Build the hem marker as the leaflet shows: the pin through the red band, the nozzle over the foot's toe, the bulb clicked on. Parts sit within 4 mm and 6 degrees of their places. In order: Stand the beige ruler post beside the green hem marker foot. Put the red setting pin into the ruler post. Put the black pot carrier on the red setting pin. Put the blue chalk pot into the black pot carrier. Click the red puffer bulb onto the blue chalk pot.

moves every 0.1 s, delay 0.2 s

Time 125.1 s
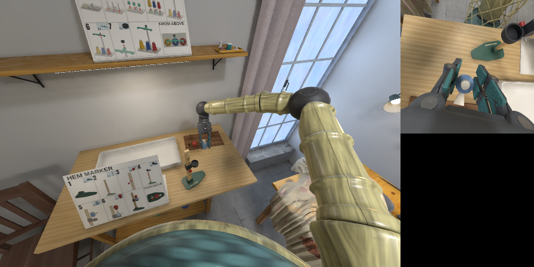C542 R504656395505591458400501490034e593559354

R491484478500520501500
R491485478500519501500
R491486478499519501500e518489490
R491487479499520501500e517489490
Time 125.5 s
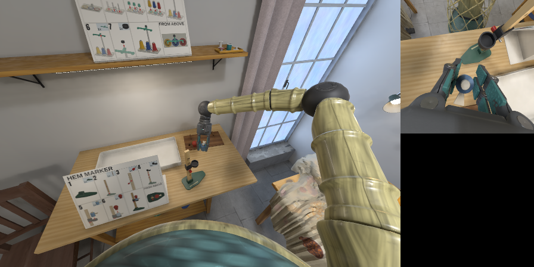C542 R500650386492591459402500520034e600553350

R492489480500520500500e516488490
R493491481500519500500e514486490
R493494483500519500500e511487491
R493497485500518500500
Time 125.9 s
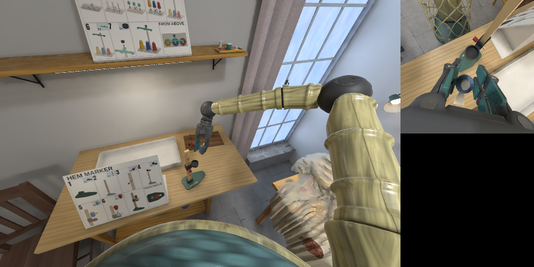C542 R497645376480591463412500548034e607547346

R494499487500517501500
R495500489500515501500
R497500491500512500500
R497501493500510500500
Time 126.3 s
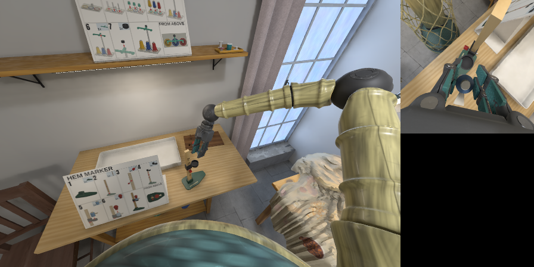C542 R494643370471591470429500570034e612541342

R497501495500508501500e504497497
R499501496500505501500e504500498
R500500498500502500500e501499499
R500500500500501500500e499500500
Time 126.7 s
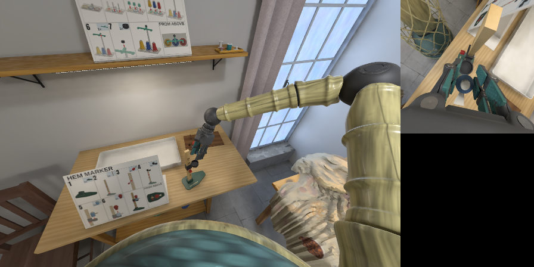C542 R493644366466591475441500580034e613537340

R499500500
hold
hold
hold
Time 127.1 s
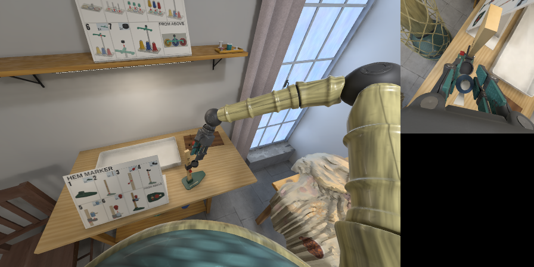C542 R493644366465591476443500582034e613537340

hold
hold
R496500497
R493501495499500501500
R489501492499499501500
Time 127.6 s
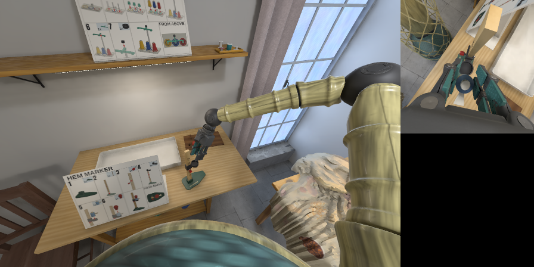C542 R493644366465591476443500582034e613537340

R487502490499499502500
R489502491499499502500
R492503493e499508503
R496504497499500501500e499508503
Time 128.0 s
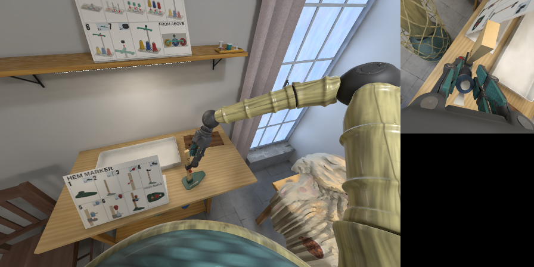C542 R488645362464589474442500581034e611538342

R498506499e500505502
R499506501
R499506500
R500506500
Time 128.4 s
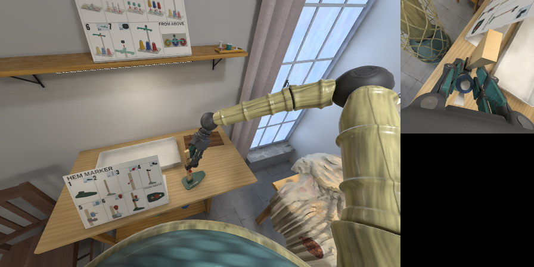C542 R486646361462589473442500581034e610540342

R500506499
R500505500
R499505500
R499505500
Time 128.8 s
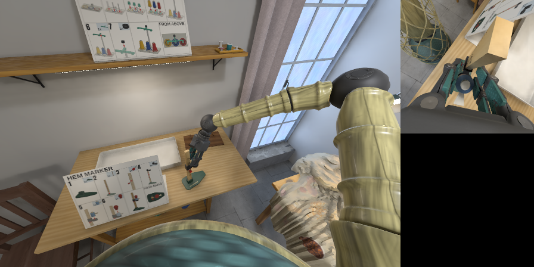C542 R486650361462589473442500581034e609542343

R499505499
hold
hold
hold
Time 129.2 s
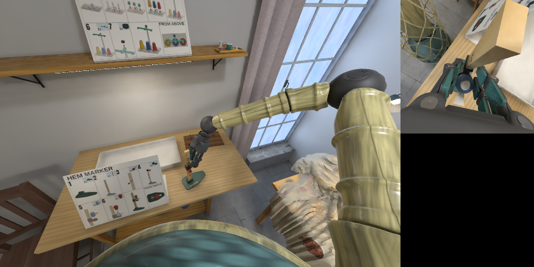C542 R486652361463589473442500581034e609542344

R500501500500500500518
hold
hold
hold
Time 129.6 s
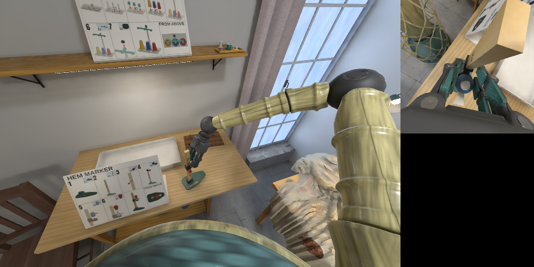C542 R486652361463589473442500581039e609542344

hold
hold
R504496503
R509491507e510500495
R515485514500501500500e515499492
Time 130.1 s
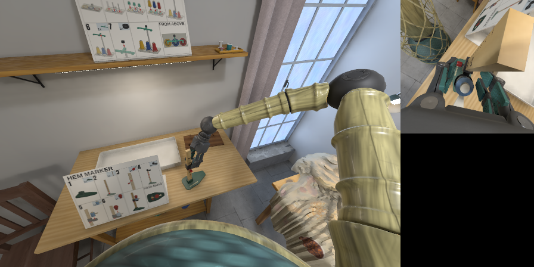C542 R487652361463589473442500581052e609542344

R520482520500503500503e517498490
R519486530500507500500e516499491
R514495538500511501503e511503495
R507507544500515502500e503508501
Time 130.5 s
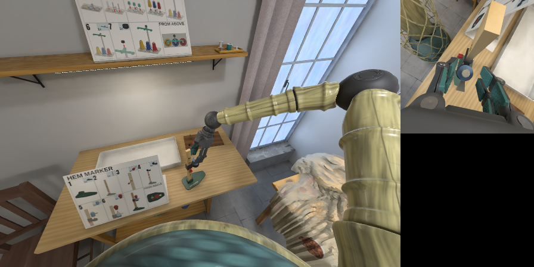C542 R493645369461589474444500583055e616542340

R502517547501518503500e497512505
R500524547501519503500e493515508
R499528545500519503504e491519510
R499529545500518503500e489520511
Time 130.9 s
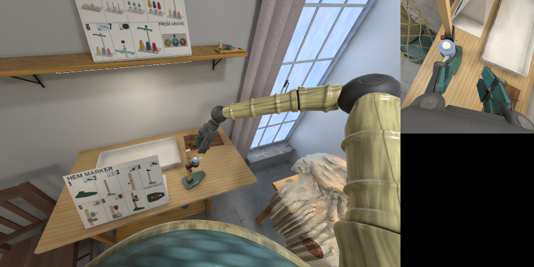C542 R496648385455587483462498592058e617545341

R501530546500519503500e489520510
R501530545501519503500e488520510
R500530545501519503500e485521511
R500530544500519503500e484522511
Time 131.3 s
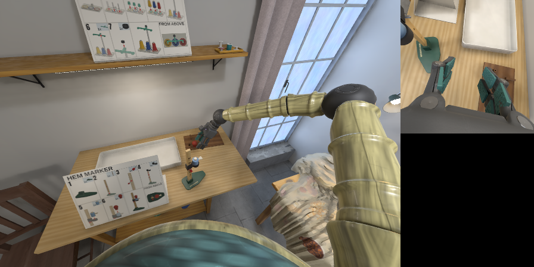C542 R496660406448585495489499599062e612554345

R499530542500518503500e482522511
R497529534500514502500e482522510
R494527524500510501500
R492519513501506501500
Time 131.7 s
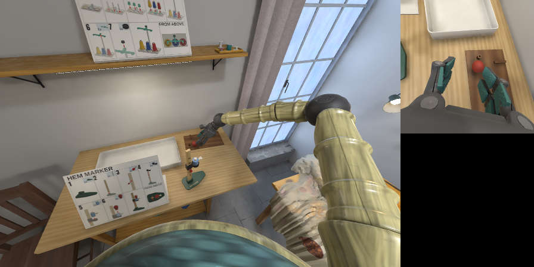C542 R496673425445583509516500599062e606565350

R492511505
R496506501
hold
hold
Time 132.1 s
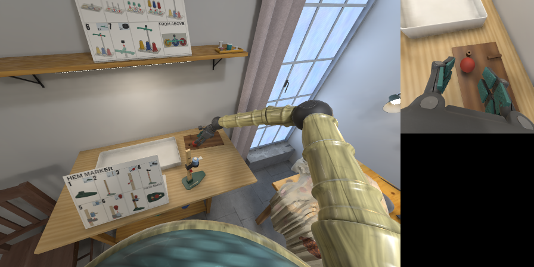C542 R493681432444582514525500597062e600571352

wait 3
R499499500
hold
R499500499
R499500499
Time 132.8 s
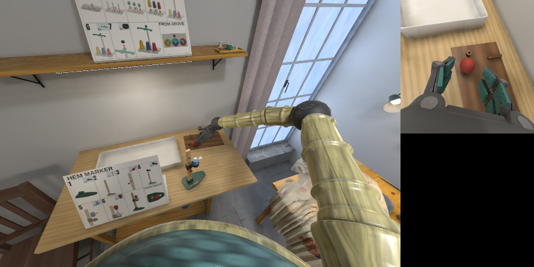C542 R493682432444582515525500597062e599571353

hold
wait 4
R497503501
R494507502
R490513503
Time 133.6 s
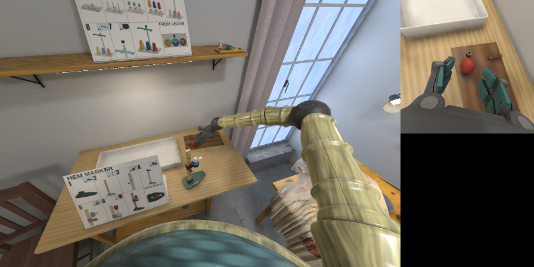C542 R493682432444582515525500597062e599571353

R488516504
R488516503
R490514502
R493510502
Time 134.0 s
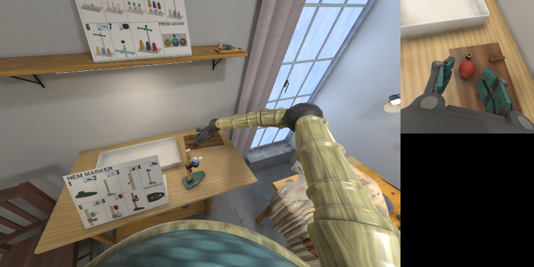C542 R489687433444582514525500597062e595575354

R496507501e495508502
R497503501e499505500
R499501500
hold
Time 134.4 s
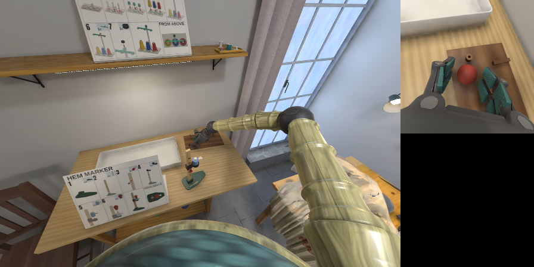C542 R486692434444582515525500597062e591579356

R500500499500500500460
R500500499500500500460
R500500500500500500460
R500500500500500500461
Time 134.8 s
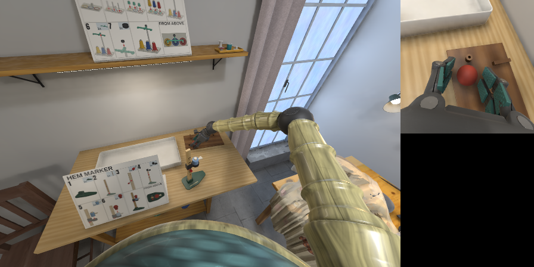C542 R485692434444582515525500597056e591579356

R499500500
hold
hold
hold
hold
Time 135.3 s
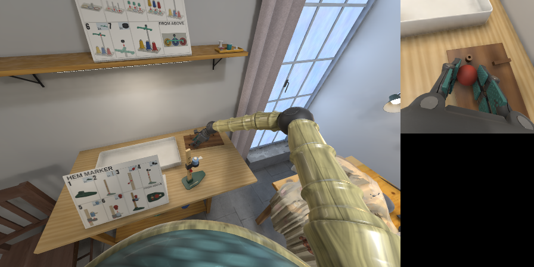C542 R485692434444582515525500597037e591580356

hold
R500495500
R500489499
R501480496500499499500
R502473491499497499500
R505469481499494500500e520481493
R508470472500491500500
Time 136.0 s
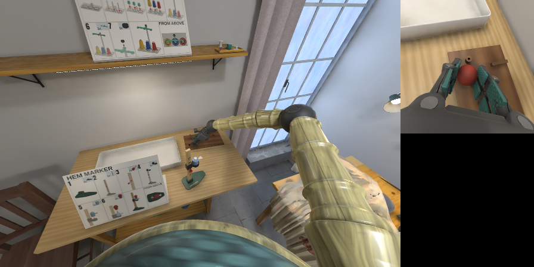C542 R486685433445582514524500597037e593572355

R510469465500488501500
R511469462499487500500
R511470460499487500500e529484486
R510470460499487500500e529487485
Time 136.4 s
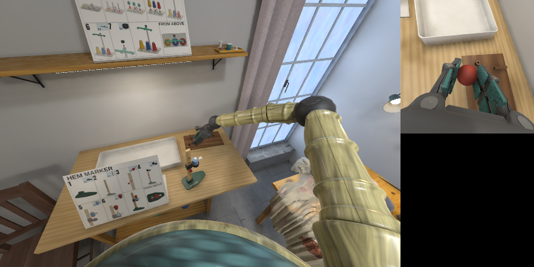C542 R489672420443582507510499599037e605563350

R511471460499487500500e529489484
R511470460499487501500e526487484
R510470459499487501500e525485483
R510469460499487500500e524487483
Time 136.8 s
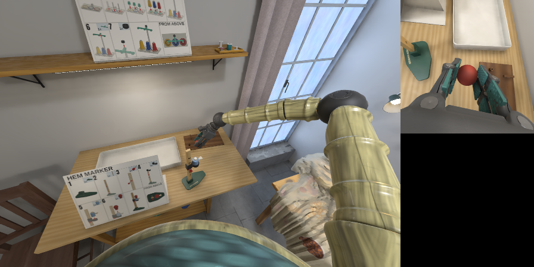C542 R494661405443582497494499600037e614558345

R511470460499487500500e523489483
R511471460498487501500e522490483
R509472460498487502500e523496483
R507475463498488503500
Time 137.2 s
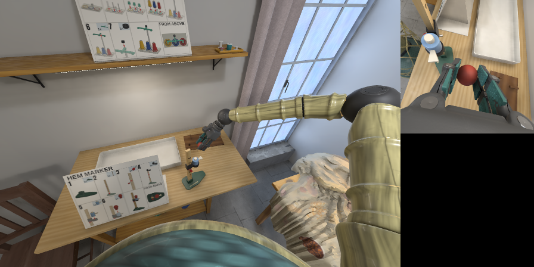C542 R499648388444582487476499597037e625551337

R505482471498491503500
R503489481498494502500
R500495491498496501500
hold
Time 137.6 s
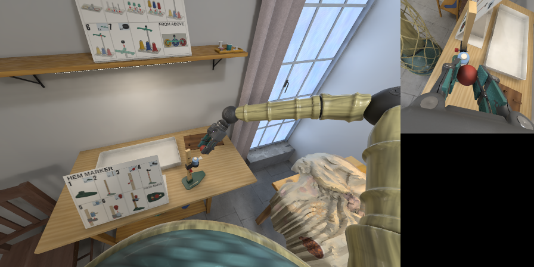C542 R503637371444579475459500591037e634549330

hold
hold
hold
hold
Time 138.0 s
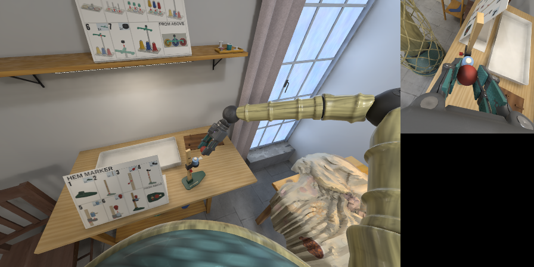C542 R503636370445579473457501590037e634549330

hold
R497500498
R493500496
R488501495
R483501493e491500507
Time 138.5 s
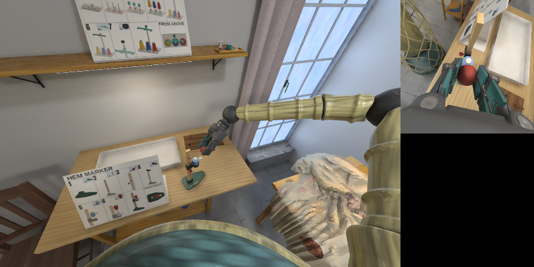C542 R502636370445579473457501590037e633549331

R482500492
R483500492
R487501494
R491502496
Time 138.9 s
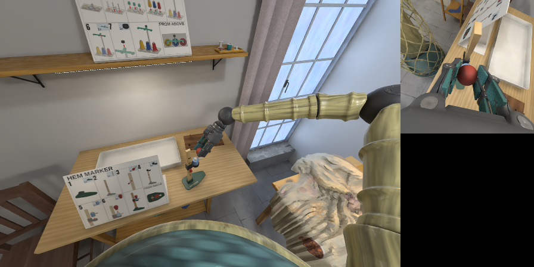C542 R497637367445579473457501590037e630548333

R494505498500500501500
R496507499
R498505500
hold
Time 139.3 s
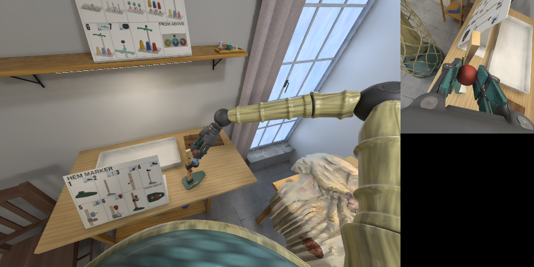C542 R492638365445579473457501590037e627548335

hold
hold
hold
hold
hold
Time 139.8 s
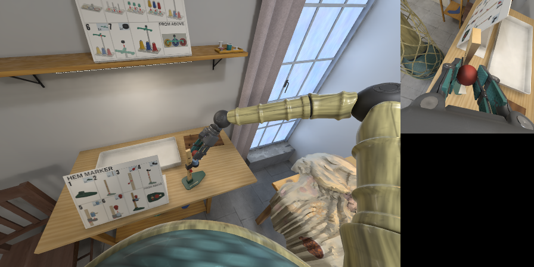C542 R492639365444578473457501590037e626549335

R499502499
R499504499
R499504500
R500504500
R500504500e500505501
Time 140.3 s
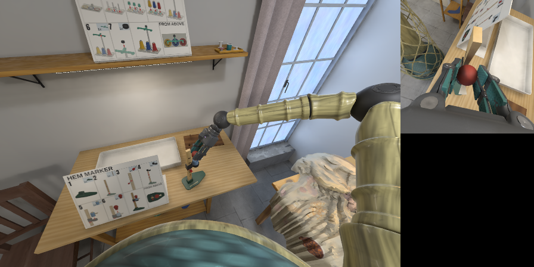C542 R491641365444578473457501590037e626549336

R499504499e500505501
hold
hold
R500500500
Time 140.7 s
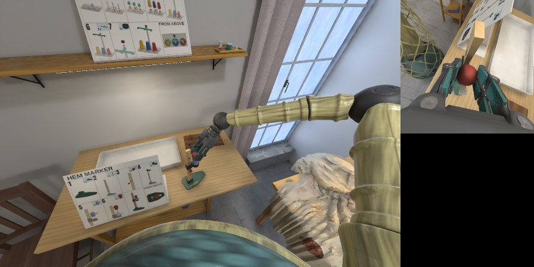C542 R491642365444578473457501590037e626550336

hold
hold
hold
R499503500
R498506499
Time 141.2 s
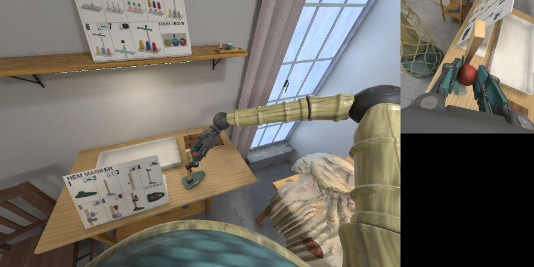C542 R491642365444578473457501590037e626551336

R498508498
R497512498
R496515498
R496517497
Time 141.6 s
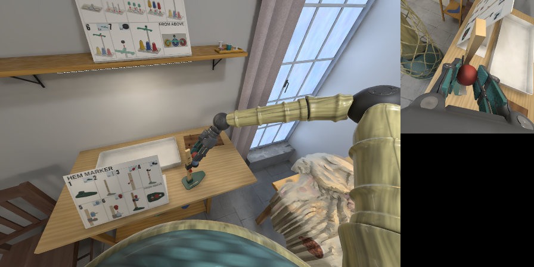C542 R491643365444578473457500590037e626551337

R496518497
R496519496
hold
hold
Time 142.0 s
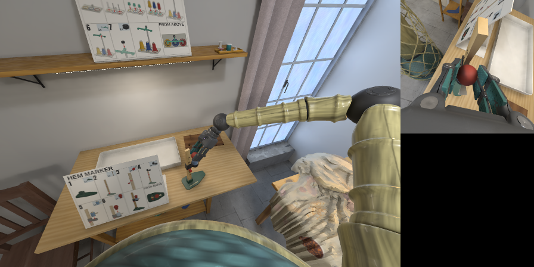C542 R491644366443578473457500590037e625552337

hold
R498512497e495503504
R499506498e497500502
R500502499e498498501
R500499499e499496500
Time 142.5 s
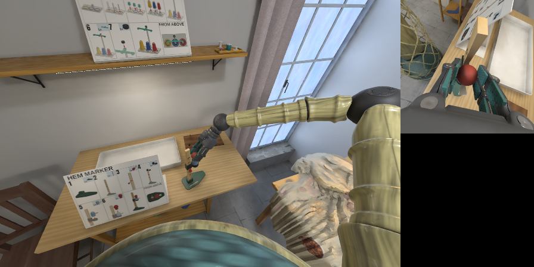C542 R491643366443578473457500590037e626552337

R500497499e499496500
R500495499e498496500
Re501498499
hold
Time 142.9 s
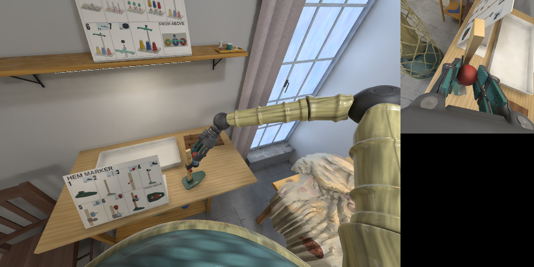C542 R491643365444578473457501590037e626551336

hold
hold
hold
hold
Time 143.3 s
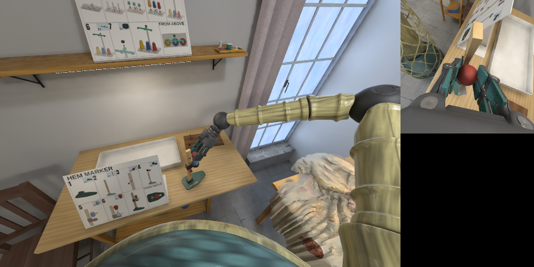C542 R491642365444578473457501590037e626550336

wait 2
R500501500
R500502499
R500503499
R499504499
R499503500
hold
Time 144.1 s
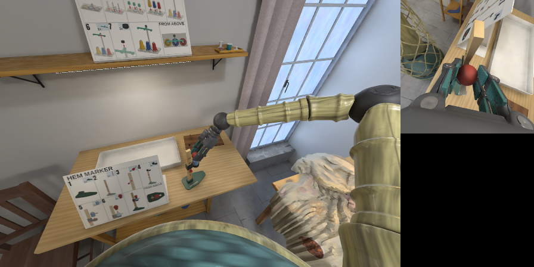C542 R491643365444578473457501590037e626551336

hold
R500501500500500499519
hold
hold
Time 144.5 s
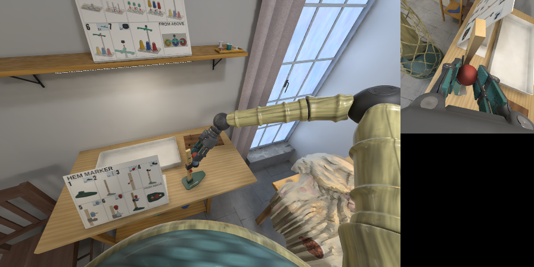C542 R491643365444578473457500590037e626551336

hold
hold
R502497501
R506492502500500500508
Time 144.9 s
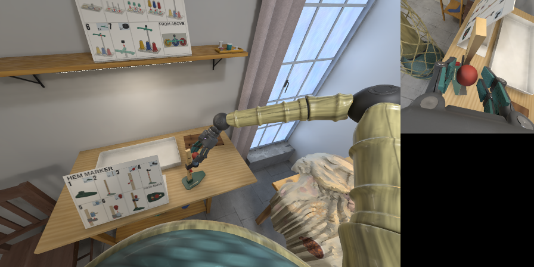C542 R491643365445579473457501590057e626550336

R511485505
R517479508500500500523e515495488
R522478511e518498486
R526480512500500500514e518497485
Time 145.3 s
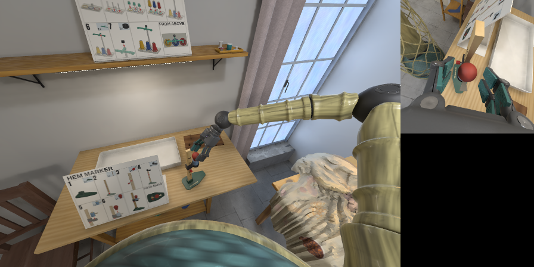C542 R494640366445579473457501590065e628549334

R528482513e518498485
R527484513
R521488511
R513492507
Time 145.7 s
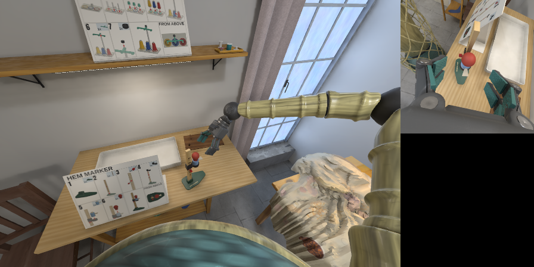C542 R505631371444579473457500590090e636548328

R506497503
hold
hold
hold
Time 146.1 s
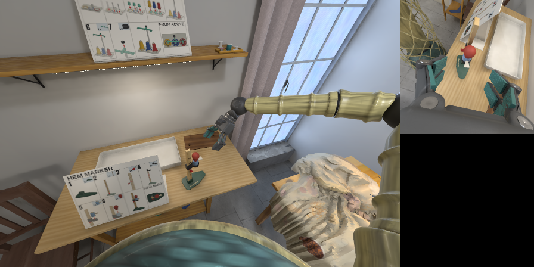C542 R512627375444579473457500590090e640547325

hold
hold
hold
hold
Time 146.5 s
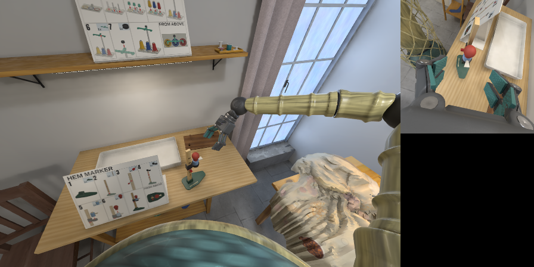C542 R512627375444579473457501590090e640547325

hold
hold
hold
hold
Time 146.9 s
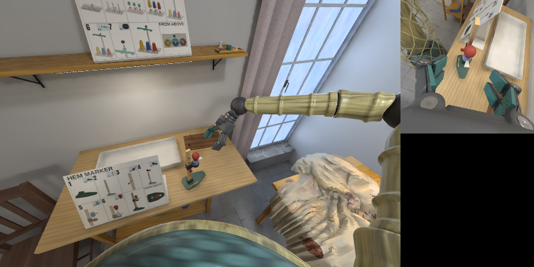C542 R512627375444579473457501590090e640547325

done
